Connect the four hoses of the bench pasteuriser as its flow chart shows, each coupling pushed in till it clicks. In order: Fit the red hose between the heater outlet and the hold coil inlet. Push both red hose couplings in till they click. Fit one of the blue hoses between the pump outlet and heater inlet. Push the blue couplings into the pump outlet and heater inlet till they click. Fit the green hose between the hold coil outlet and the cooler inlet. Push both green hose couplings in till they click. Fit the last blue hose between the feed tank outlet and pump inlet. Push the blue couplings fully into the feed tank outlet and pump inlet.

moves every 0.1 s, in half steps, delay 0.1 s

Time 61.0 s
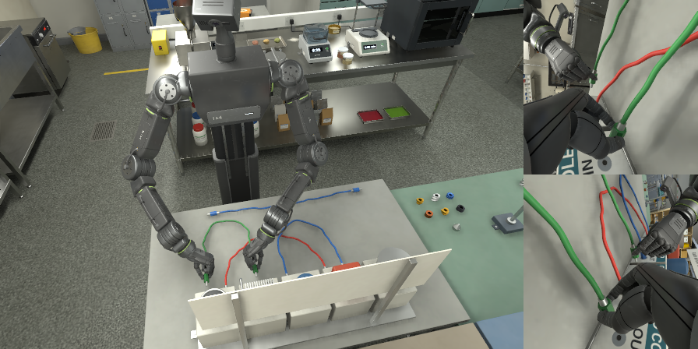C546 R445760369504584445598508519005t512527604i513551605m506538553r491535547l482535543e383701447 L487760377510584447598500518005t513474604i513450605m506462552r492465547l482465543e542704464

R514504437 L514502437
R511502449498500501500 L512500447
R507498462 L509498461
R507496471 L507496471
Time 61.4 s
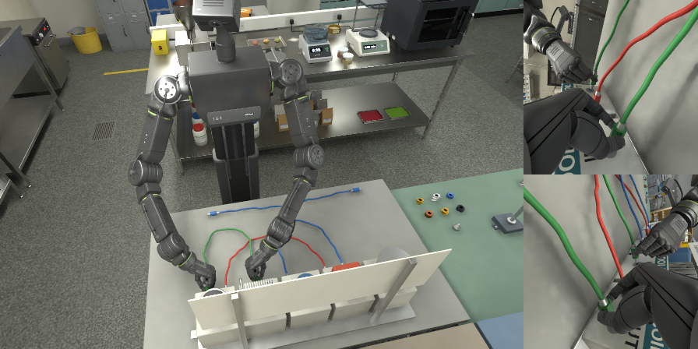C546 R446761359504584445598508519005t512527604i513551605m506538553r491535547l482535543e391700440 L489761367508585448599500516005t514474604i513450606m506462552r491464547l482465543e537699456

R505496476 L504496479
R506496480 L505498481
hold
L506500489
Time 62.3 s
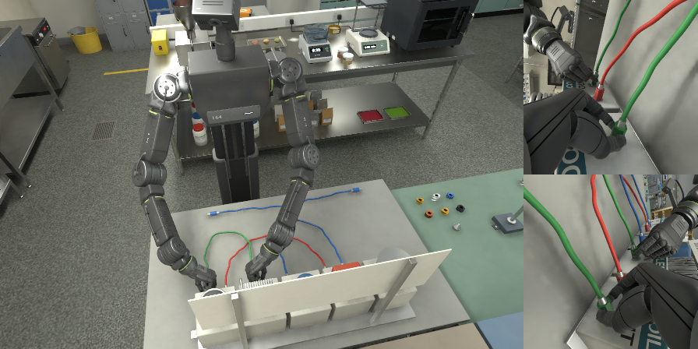C546 R447761356504584445598508519005t514527604i513551605m506538553r491535547l482535543e395699437 L489760364508585447599500516005t516474604i513450606m506462552r491464547l482465543e533697453

R498500516497500499500t499500500i500499500 L501500517t501500500i500501500
R496500530t500499500i500501500 L497502534495496498500t500501500i500499500
R493500540497500499500t501499500i500501500 L496504545t501501500i500499500
R493498538t501499500i500502500 L494502542496498500500t501501500i500499500
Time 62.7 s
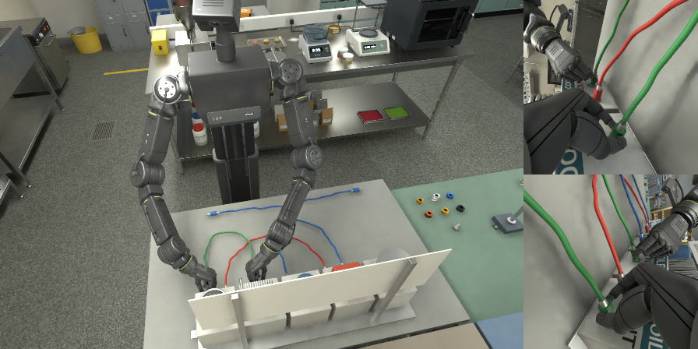C546 R447761359504583444598508519009t513524604i513553605m506538553r491535547l482535543e391700441 L489761367510584446598500518008t515476604i513447606m506462552r491464547l482465543e538700457

L497498528t501502500i500498500
R499498512m500499502r500500501l500499501 Lt500501500i500497500m500500501r500501501l500500501
Ri500501500m500499503r500498503l500499503 Lt498500500i500498499m500503503
Rt499500500m500499506r500499505l500499505 Lm500501503r500500504l501502504
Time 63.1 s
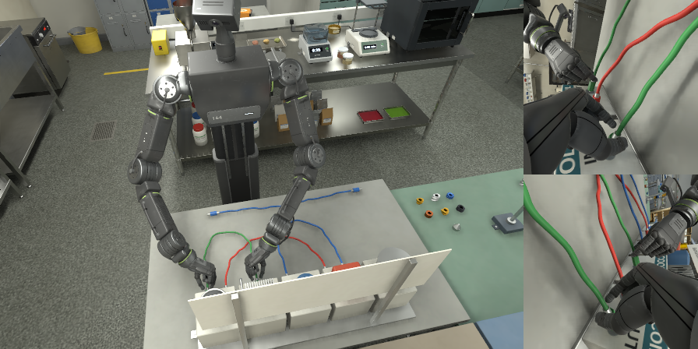C546 R446761362504583444598508519010t514524604i513554605m506537554r491535549l482534544e389701443 L488761370510583445598500518010t515477604i513445606m506463554r491465547l481465543e539701459

Ri500501500m500500503r500499503 Lt498500500m500500505r500501503l501503504
Rm500500502r500500502 Lm500500504r500501506l501501504
Rm500500502r500500502l500500501 Lt499500500m500500502l500500503
R500496504l500500501 L502496505t499500500m500501503r500500504
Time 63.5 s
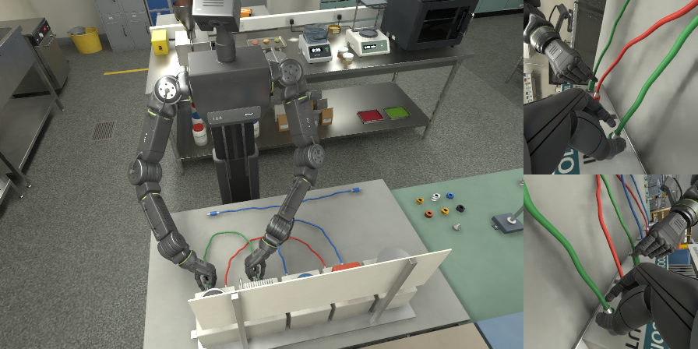C546 R446761362504583444598508519010t513524604i513555605m506537558r491534552l482533548e389701443 L488761370510583445598500518010t514476604i513445605m506463558r491466553l482467548e539701459

Rr500500502l500500501 Lm500501503
Rm500500502r500500502l501500501 L502498504l500500501
Lm500500502
Rm500500502l501500501
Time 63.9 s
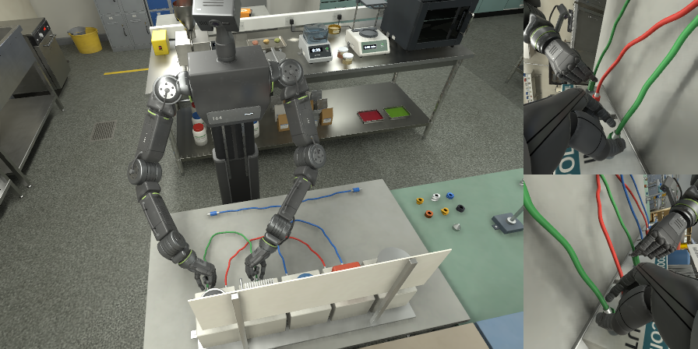C546 R446761362504583444598508519010t513524604i513555605m506537561r492534555l482533549e389700443 L488761370510583445598500518009t513477604i513445605m506464562r491466555l482467550e539701459

Lm500499501
hold
Rt500505500i500495500l500499501 Lt500495500i500504500
L501498502
R501498497i500495500 L501498497i500504500
R501496493t500504500i501496500 L503496492t500496500i501504500
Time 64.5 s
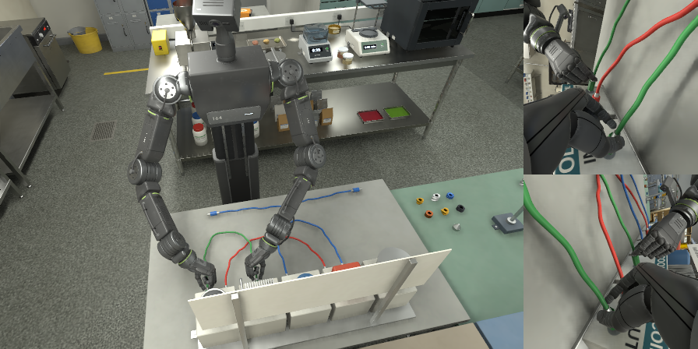C546 R446761362504583444598508519003t513528604i513551605m506537562r492534555l482532550e389700443 L488761370510583445598500518003t513472604i513448605m506464562r491466555l482467550e539701459

R503496488t500504499i501495499l500500499 L505494487i501504500
R505494482t500508497i501491497m500500498r500500498l500500498 L505494482t500496499i500503499l501500500
R506496478t501512495i502487494m500500497l501500498 L506496478t500492497i501507497m500500498r500500498l501500499
R505496472t500512496i502488495r500500497l501500498 L508498473t499488495i501511495m500500497l501500498
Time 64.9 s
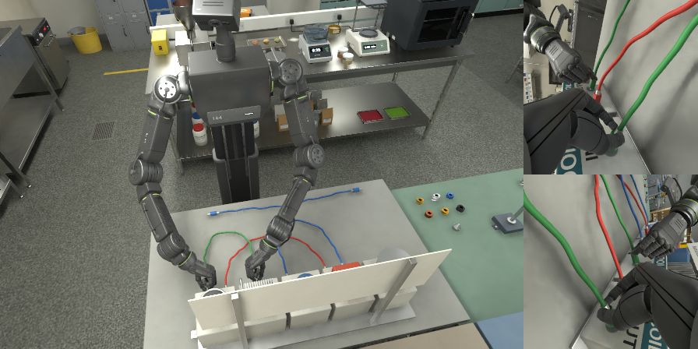C546 R446760360504583444598508519000t515529604i514548605m506537560r492534554l482532549e391700441 L489760368510583445598500518000t515470604i514451605m506464562r491466555l482467549e538700457

R505498467t499513496i502488495m500500497l501501498 L509500470r500500497
R505500467r500500498l501500498 L511502469m500500497l501500498
R503502468i501488496m500500497r500500498l500500498 L511504471r500500498l500500498
hold
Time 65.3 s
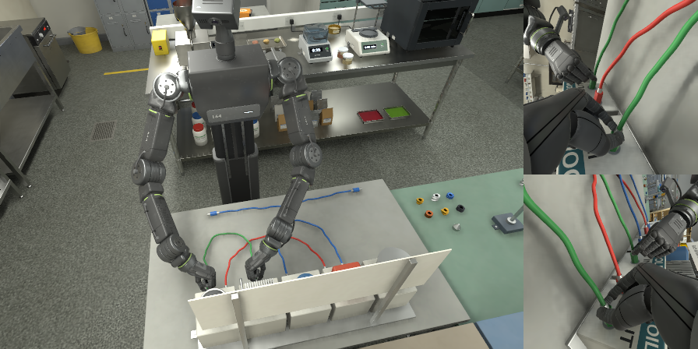C546 R447760358505583444598508519000t516530604i514548605m506537557r492534551l483533546e394699439 L489760367510583445598500517000t515469603i514452604m506463558r492466552l482467547e535698455

Rm500500497r500500498l500500498 Lm500500497r500500498l500500498
hold
Rm500500498r500501498l500501498 Lr500500498l500499498
Lm500500498r500499498
R503504477t498511496i501489496m500501499 L510504478t498490497i501509497r500499498l500499498
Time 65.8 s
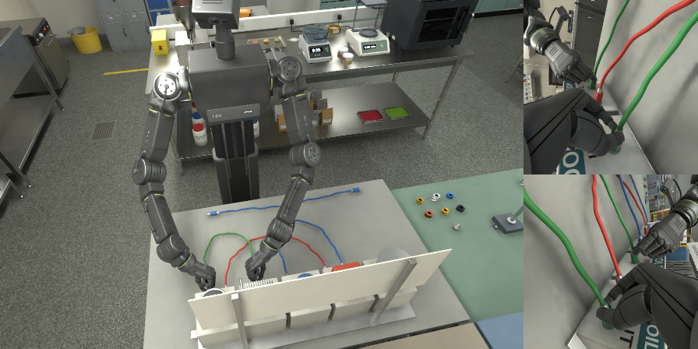C546 R447760358505583445598508519000t516530604i514548605m506537554r492534549l482534544e394699438 L489760366509583445599500517000t516469603i514452604m506463555r492466549l482466544e535698454

R500506489t498510497i501491497r500501499l500501499 L507504490t498492498i501507498m500499498r500499498
R499506503t498508497i500492497 L502506505t498493498i501506498l500499499
R499506512t498508498i500493498 L499506513t498495498i500505498r500499499
R496504517t498507498i500494498r500501499 L499506518i500505499
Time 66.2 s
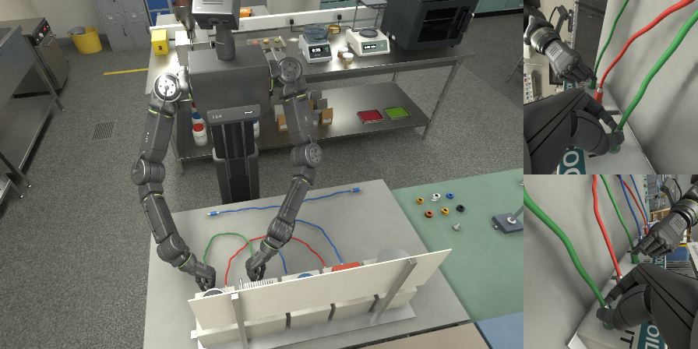C546 R447760359504583444598508519001t514529604i514547605m506538553r492535548l482535543e392700440 L489760367510583445598500518000t515469604i514451604m506462553r492465547l482465543e537699456

R498504516r500501500 L498504516
Rt500507498i501494498m500500501l500500501 Lt500496499i501505499m500500501r500500501l501500501
hold
Rt501506498i501495498m500499501r500500501 Ll500501501
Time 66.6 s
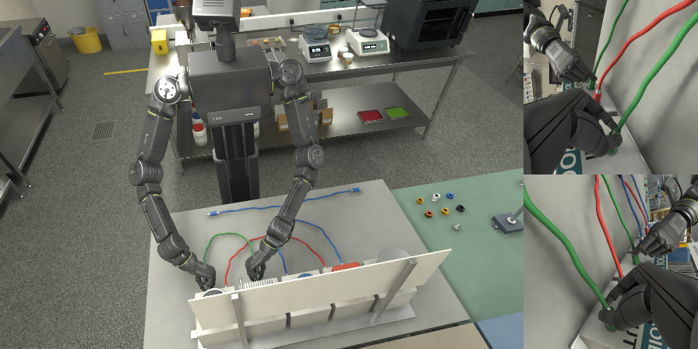C546 R446761360504583444598508519002t511529604i513548605m506538554r492536548l482535543e390700441 L489761368510583445598500518000t512470604i513451605m506462554r492464548l482465543e539700458

Rm500499501 Lm500500501l500501501
hold
R500492509t502505499i500497499m500500501r500499501l501500501 L500492511500498500500t501497499i500503499m500500502r500500501
R499484512500502500500t502499500i500503500m500500502l501498502 L500480515500494500500t501503500i499498500m499499503r500501503l500500502
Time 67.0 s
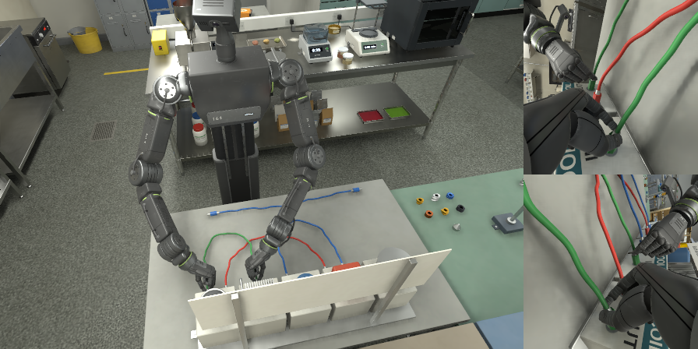C546 R446761360504583444598508519001t511529604i513548605m506537555r492535549l482535544e390700442 L488761368510583445598500518000t512469604i513451605m506462555r492465549l482466544e539701458

R495464524500510500500t502492500i499510500m499500506r500498504l500499505 L500460530500486500500t501510501i499491500m499501505l500501503
R491438543498520501500t501490500i499511500m499500504r500499506l500500503 L504436553500474500500t500512501i499489500m500500503r500502504
R482432563497534499500i499509501m500500503l500500503 L522432580499460498500t500509501m500500502r500502503l501502503
R471448578497544499500m500500502 L551448602497450499500m500500502r500501503e529556621
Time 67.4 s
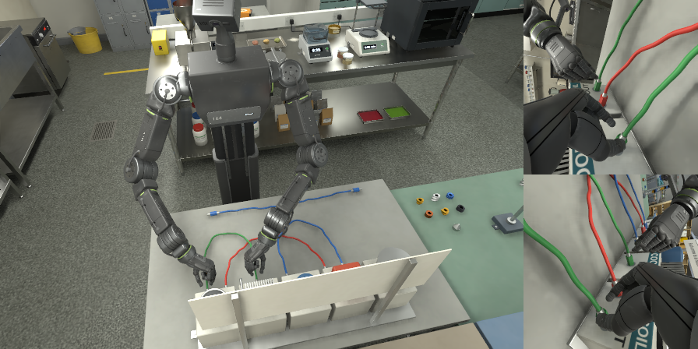C546 R444753366498582443599508509015t513520604i513559605m505537559r492534554l482534548e382700447 L489753376517583447595500530015t512480604i512441605m505463559r492467553l482467548e544705466

R459468590497552497500 L576472619497442499500m500500502l500500501e523556643
R451484598497556497500m500500502l500500501e464532618 L591488628497440499500l500500501e517548654
R445490603497560497500 L594494631499440498500m500500501r500499501
R440494607497562497500 L595496633499442498500m500500501l500500501
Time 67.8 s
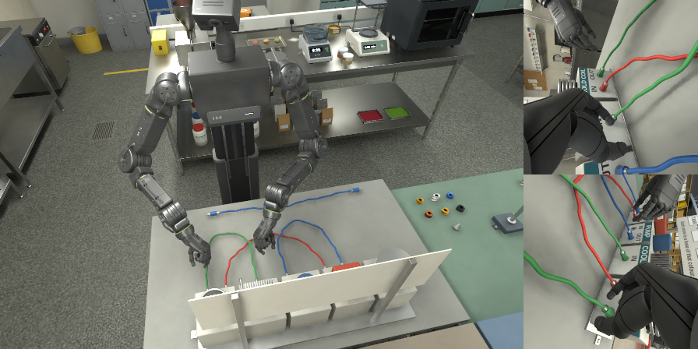C546 R437749381483582445598506479017t512519604i512560606m505537562r492534555l482533549e374704465 L502749396533583454581500559017t512481605i512440605m505463561r492467555l482468549e547713491

R437496606496562500500 L595498633499442498500
R437500606496562500500 L595500633499440498500m500500501
R436502604496562500500 L593502634498440496500
R435506605496562500500e556514659 L593506634500440496500
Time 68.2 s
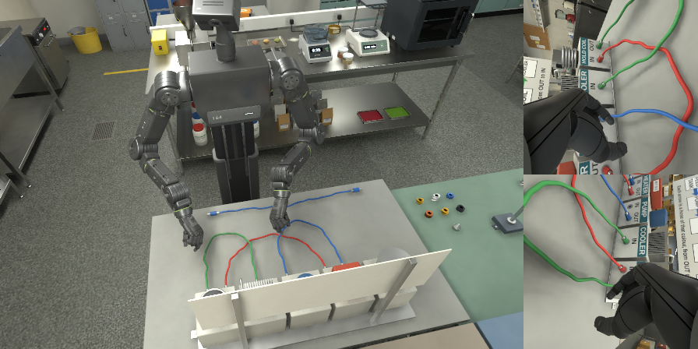C546 R426749399466581452585504447017t512519604i512560606m505537562r492534555l482533550e376708490 L518748418546582467557500582017t512481605i512440605m505463562r492466555l482468550e548714516

R435510605496562502500e569504658 L593512632500440496500
R432516608498562501500e582494656 L594518631501442497500
R433520610498562501500e584482647 L594522631501442497500
R433526610498562501500e569468627 L593526632501442497500
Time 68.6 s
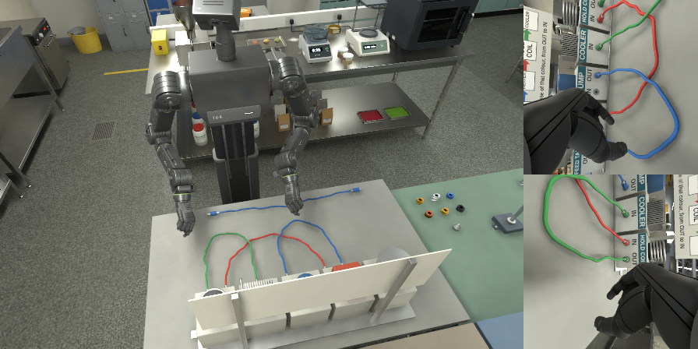C546 R415750416453581465561502421017t512519604i512560606m505537562r492534555l482533550e387708515 L534750440555582484528500596017t512481605i512440605m505463562r492466555l482468550e544708538

R434528608498562501500e546460604 L592528630500442496500
R435530605498560501500e523454584 L592530630500442496500
R441528596498554501500e508458564 L584528618501446497500
R452524580498546501500e500466546 L572524600501454497500
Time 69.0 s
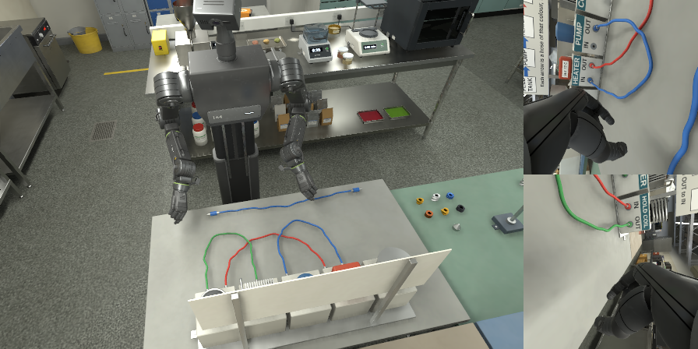C546 R404755434444581481532500405017t512519604i512560606m505537562r492534555l482533550e392701530 L549755462558582502495501600017t512481605i512440605m505463562r492466555l482468550e537699554

R468518556500534500500e499476527 L550518570501468497500
R482510530 L528512540
L512506517502492499500
hold
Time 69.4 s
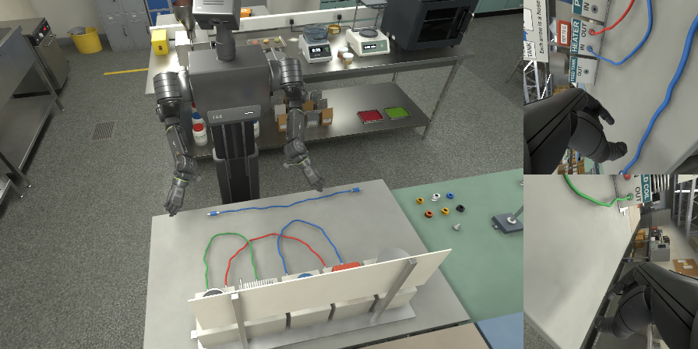C546 R400757441442581489517499402017t512519604i512560606m505537562r492534555l482533550e392697534 L556757471558581510482501598017t512481605i512440605m505463562r492466555l482468550e534696559

hold
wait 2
L499502498
R500504496 L498502496
R499504494 L498504495
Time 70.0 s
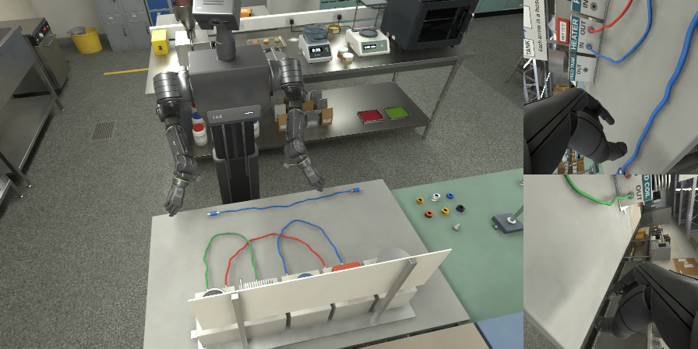C546 R400757441442581490517500401017t512519604i512560606m505537562r492534555l482533550e392698534 L556757471558581511481500598017t512481605i512440605m505463562r492466555l482468550e534696559

hold
hold
hold
hold
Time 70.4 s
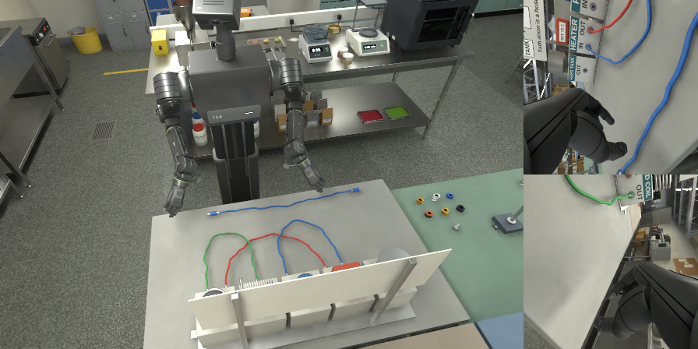C546 R400757441442581490517500402017t512519604i512560606m505537562r492534555l482533550e392698533 L556757470558581511481500598017t512481605i512440605m505463562r492466555l482468550e533697559

B500503500
B500513500
B500528500
B500541500
B500551500
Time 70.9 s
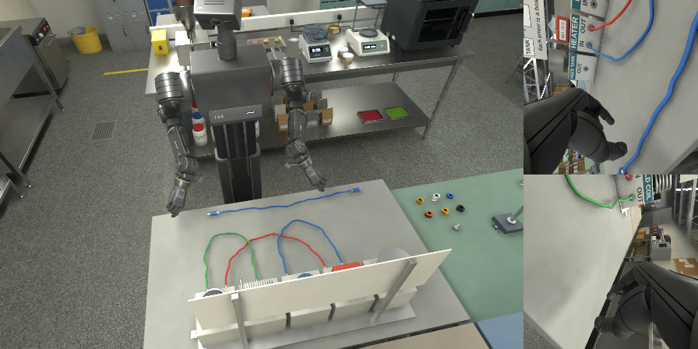C546 R405758442443581490517500402017t512519604i512560606m505537562r492534555l482533550e402698535 L561757472558581511481500598017t512481605i512440605m505463562r492466555l482468550e543696561

L511504500 B500556499
B500557499
B500552500
B501544500
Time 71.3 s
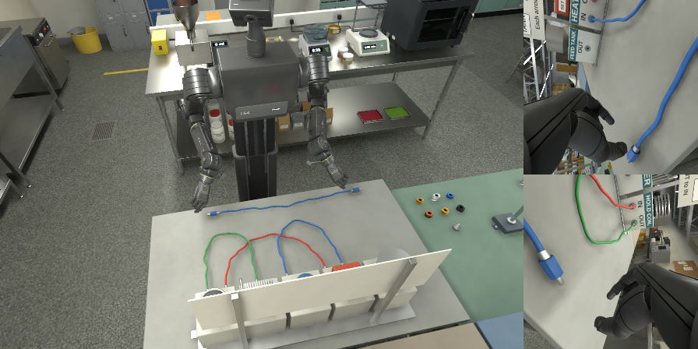C546 R430757447442581490517500401017t512519604i512560606m505537562r492534555l482533550e425698540 L587758476557581511481500598017t512481605i512440605m505463562r492466555l482468550e566697565

B501533500
B500519500
hold
hold
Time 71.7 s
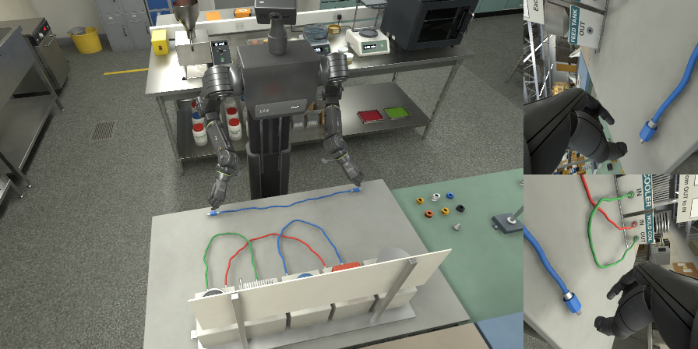C546 R443757449442581490517500401017t512519604i512560606m505537562r492534555l482533550e434698541 L599758478557581511481500598017t512481605i512440605m505463562r492466555l482468550e575697566

hold
hold
hold
hold
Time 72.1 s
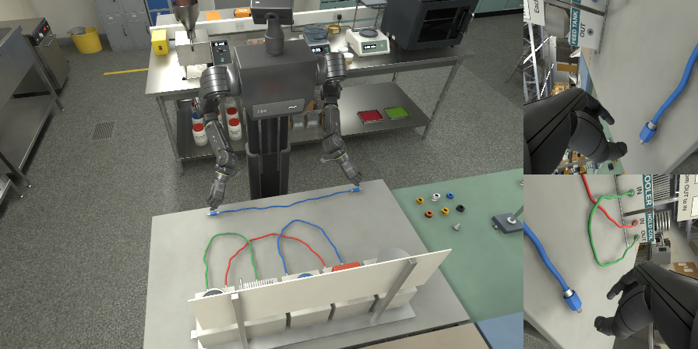C546 R441757449442581490517500401017t512519604i512560606m505537562r492534555l482533550e434698541 L597757478558581511481500598017t512481605i512440605m505463562r492466555l482468550e575697566

hold
hold
hold
R500518500e490502491 L500518500
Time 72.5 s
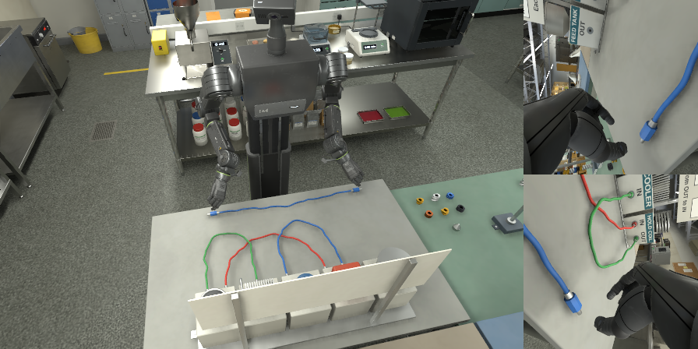C546 R441757449442581490517500401017t512519604i512560606m505537562r492534555l482533550e434698541 L597757478558581511481500598017t512481605i512440605m505463562r492466555l482468550e575697566

R505538502500498500500e481506482 L503538501
R507560501e489512479 L503560503500502500500
R507570501e502518480 L503570503
R504564500502498499500e511518484 L503562501
